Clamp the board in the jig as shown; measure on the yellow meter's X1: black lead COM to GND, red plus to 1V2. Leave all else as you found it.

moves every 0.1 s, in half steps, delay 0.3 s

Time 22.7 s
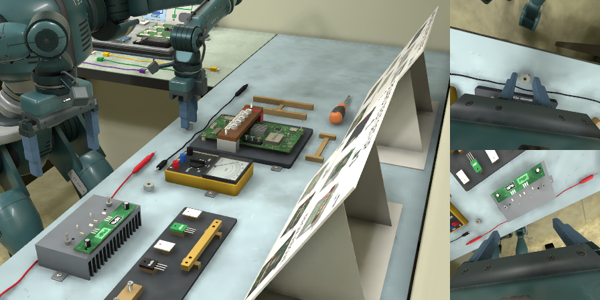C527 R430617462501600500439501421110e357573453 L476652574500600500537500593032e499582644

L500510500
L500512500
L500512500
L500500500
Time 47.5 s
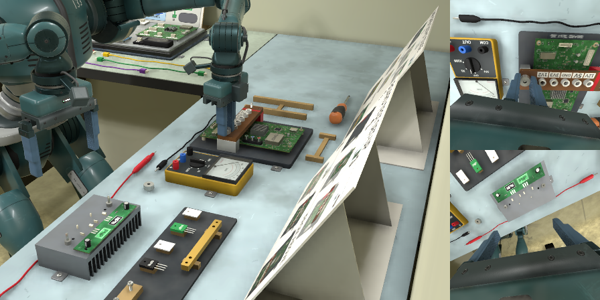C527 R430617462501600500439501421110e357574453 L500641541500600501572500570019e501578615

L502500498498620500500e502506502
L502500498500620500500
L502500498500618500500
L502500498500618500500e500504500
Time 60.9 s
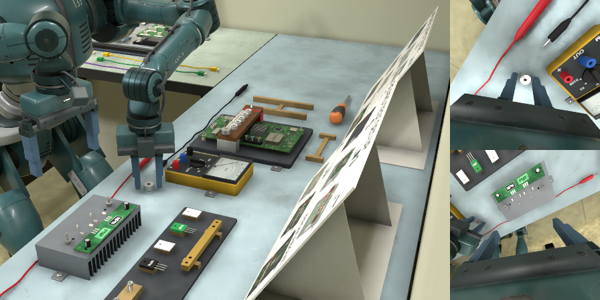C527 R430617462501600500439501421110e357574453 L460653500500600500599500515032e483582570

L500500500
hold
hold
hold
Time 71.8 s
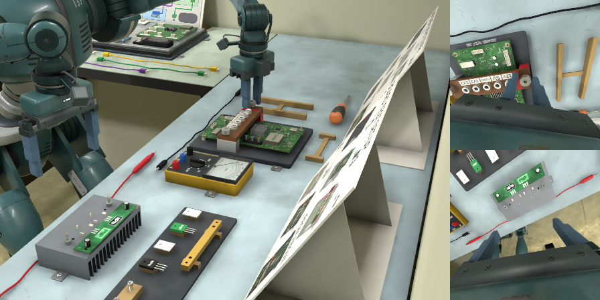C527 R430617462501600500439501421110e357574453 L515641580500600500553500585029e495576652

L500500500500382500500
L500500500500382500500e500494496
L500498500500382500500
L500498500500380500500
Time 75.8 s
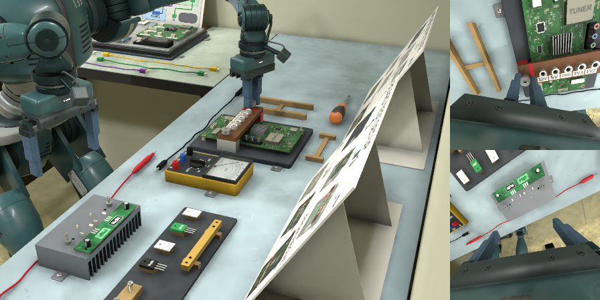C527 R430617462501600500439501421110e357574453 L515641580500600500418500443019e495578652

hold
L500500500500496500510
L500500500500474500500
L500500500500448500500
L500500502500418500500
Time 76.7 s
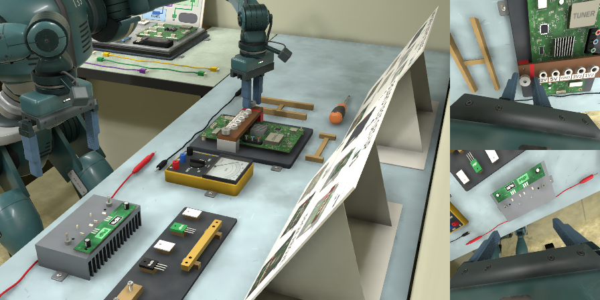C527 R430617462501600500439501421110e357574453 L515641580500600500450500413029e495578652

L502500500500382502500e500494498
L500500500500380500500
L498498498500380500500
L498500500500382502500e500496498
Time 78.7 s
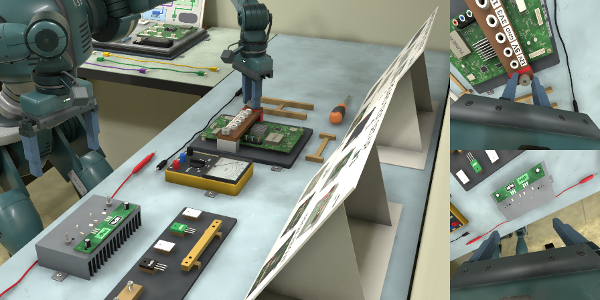C527 R430617462501600500439501421110e357574453 L515640580499600499430500571029e495575651

hold
L500500500
hold
L500500500500504500471
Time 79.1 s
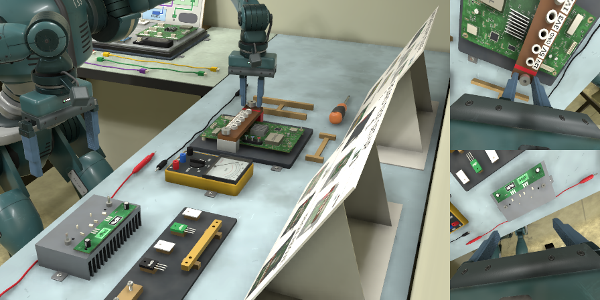C527 R430617462501600500439501421110e357574453 L515641580500600499401500515029e495574652

L500500500500526500500
L500500500500552500500
L498500500500582500500
L498500500500606500500e500496498
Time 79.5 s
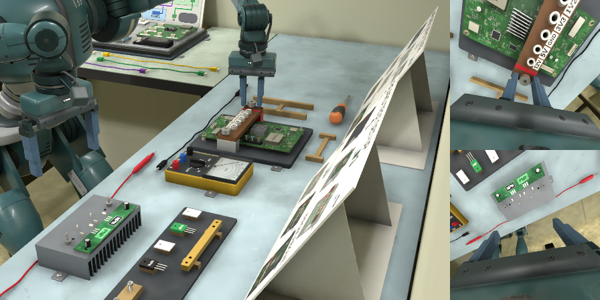C527 R430617462501600500439501421110e357574453 L515640580500600499402500519022e495574652

L498500500500616500500
L498500500500618500500
L498500500500620500500
L498500500500620500500e500502502
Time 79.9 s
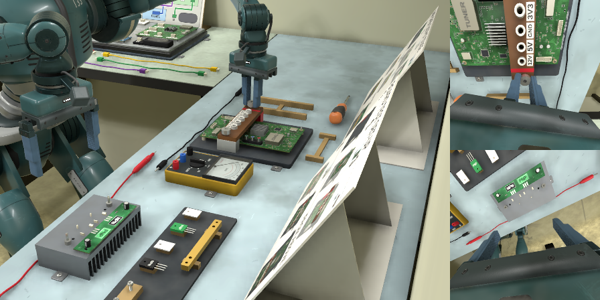C527 R431617462501600500439501421110e357574453 L515641580500600499434500575019e495574651

L498500500500618500500
L498500500498618500500
L498500500498618500500e500502500
L498500500498620500500
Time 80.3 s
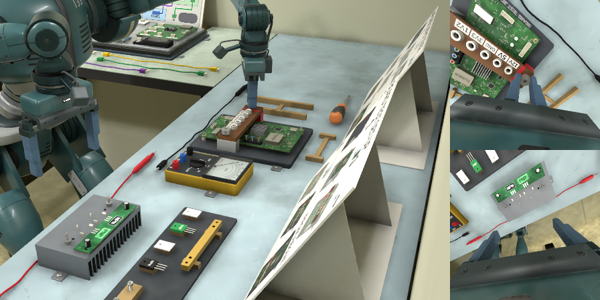C527 R431617462501600500439501421110e357574453 L515641580500600500516500599019e495576651

L498500500500620500500
L498500502500618500500e500500500
L498500502498618500500
L500500502498620500500
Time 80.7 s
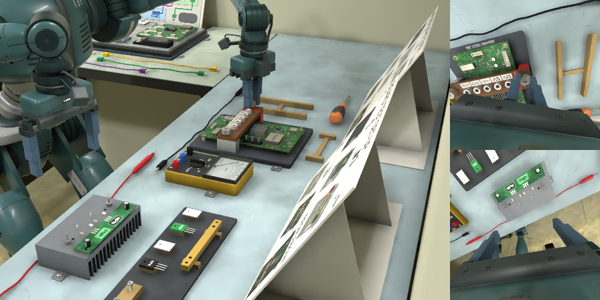C527 R431617462501600500439501421110e357574453 L515641580500600500587500549019e495577651

L500500502500618500500e500502500
L500500502500618498500
L500500502500618498500
L500500500500618498500e500500500
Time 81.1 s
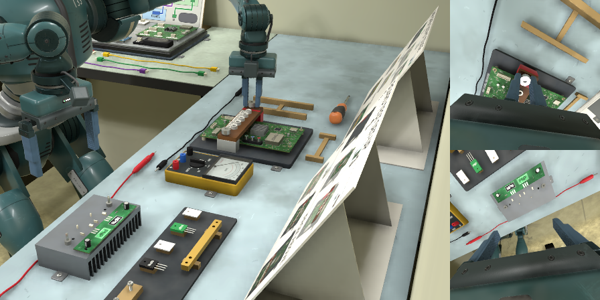C527 R430617462501600500439501421110e357574453 L515641580499600500593500463019e495577651

L500500500500620498500
L500500500498620500500
L500500500498618500500e500500500
L500500500498618500500
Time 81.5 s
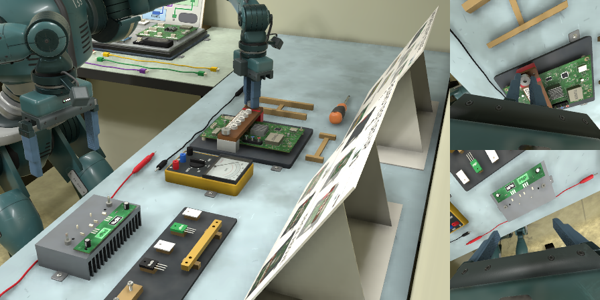C527 R430617462501600500439501421110e357574453 L515641580500600500531500405019e495578652

L500500500498618498500
L500500500498610498500
L500500500500570500500e500500500
L500500500500526500500
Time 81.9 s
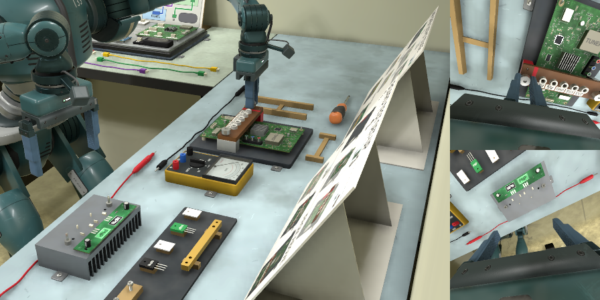C527 R431617462501600500439501421110e357574453 L515641580500600500445500416019e495578652

hold
hold
L500500500500474500510
L500500500500446500500
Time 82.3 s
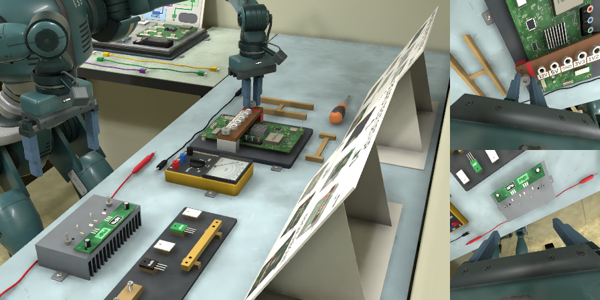C527 R430617462501600500439501421110e357574453 L515641580500600500416500446019e495578652

L500500500500416500500e500494498
L500500500500394500500
L500500500500384500500
L500500500500382500500e500496498
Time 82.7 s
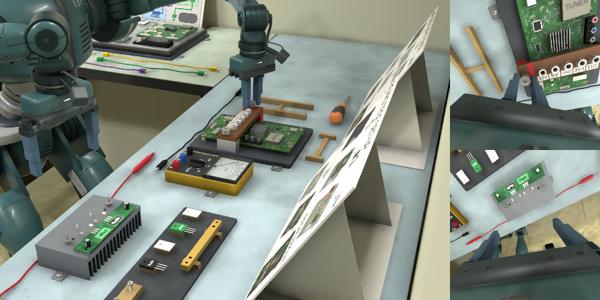C527 R430617462501600500439501421110e357574453 L515641580500600500433500425029e495578652

L500500500500380502500
L500500500500380502500
L500500500500382500500e500496498
L500500500502382500500
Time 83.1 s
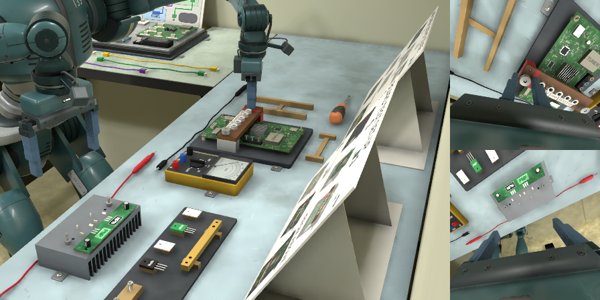C527 R430617462501600500439500421110e357574453 L515641580500600500514500401029e495577652

L500500500500382500500
L500500500500382500500e500496498
L500500500500382502500
L500500500500380502500
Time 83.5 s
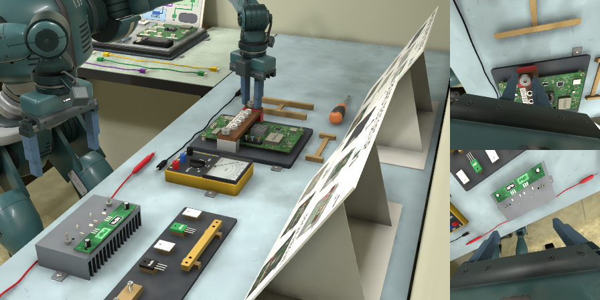C527 R430617462501600500439501421110e357574453 L515641580500600500586500448029e495577652

L500500500500380500500e500494498
L500500500502382500500
L500500500500382500500
L500502500500382502500e500496498
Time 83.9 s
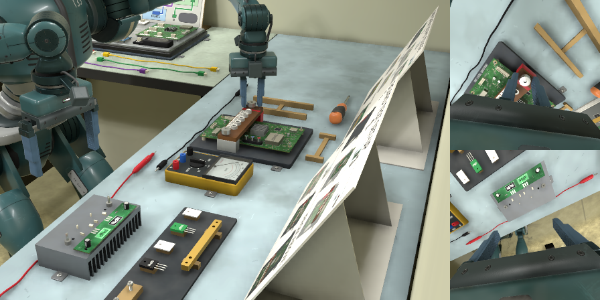C527 R430617462501600500439501421110e357574453 L515641580500600500594500534029e495576652

L500500500500382502500
L500498500500382500500
L500500500500380500500e498494502
L500500500500380500500
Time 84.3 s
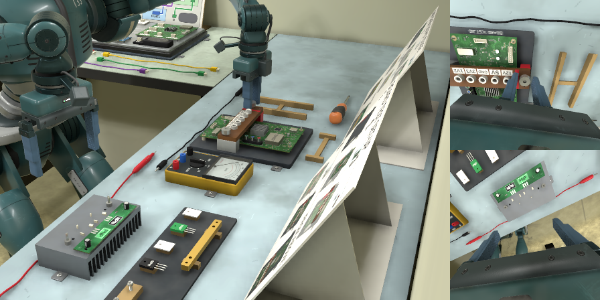C527 R430617462501600500439500421110e357574453 L515641580499600500533500594029e495575651

L500500500500382500500
L500500500500382500500
L500500500500382500500e500492496
L500500500500390502500
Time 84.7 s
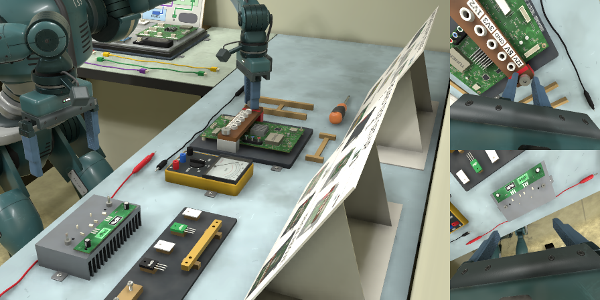C527 R430617462501600500439501421110e357574453 L515641580500600500447500585029e495575651

L500500500500430500500
L500500500500474500500
hold
hold
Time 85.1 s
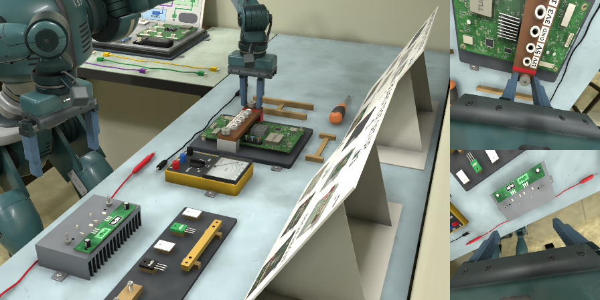C527 R430617462501600500439501421110e357574453 L515641580500600499402500520029e495574651

L500500500500526500471
L500500500500556500500
L500500502500584500500e500500500
L500500502500606500500
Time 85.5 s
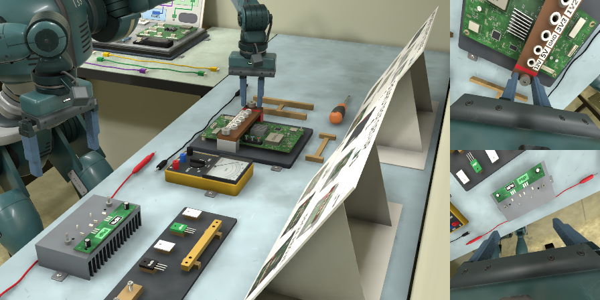C527 R430617462501600500439501421110e357574453 L515641580500600499401500517029e495574651

L500500502500616500500
L500500500500618500500e500500500
L500500500500620498500
L500500500498620498500
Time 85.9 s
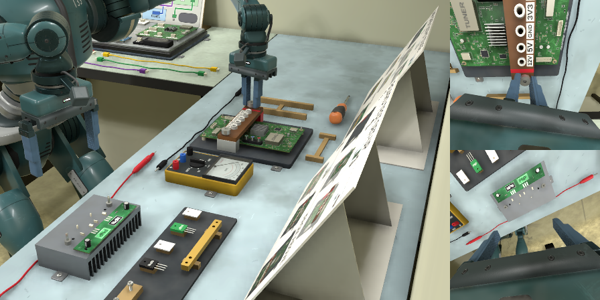C527 R430617462501600500439501421110e357574453 L515641580500600500434500575019e495575651

L500500500498618500500e500504502
L500500500500618500500
L500500500500620500500
L500500500500618500500e500502500
